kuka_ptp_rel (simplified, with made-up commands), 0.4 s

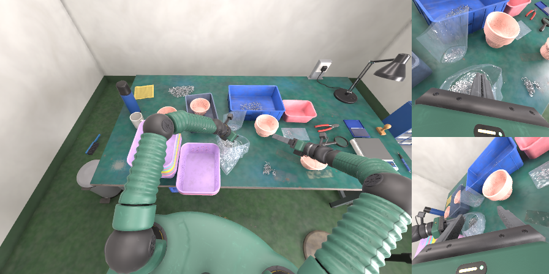R joints 32 64 15 79 71 48 91, 683 -220 196, 56 66 -50, 34 -73 -59, 90. L joints 14 72 39 78 120 -12 15, 691 12 113, 47 -37 -80, -55 -83 6, 2. Torso joints 692. Base. Camera 104 18 918, 54 16 -82, 28 -96 0

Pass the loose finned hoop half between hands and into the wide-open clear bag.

R: PTP_REL {A1 0.28, A2 0.29, A3 0.11, A4 -0.24, A5 -0.20, A6 0.57, A7 -0.51}
L: PTP_REL {A1 -1.87, A2 4.56, A3 -2.44, A4 -3.40, A5 -1.53, A6 2.58, A7 0.71}
L: GRIP(3.0)
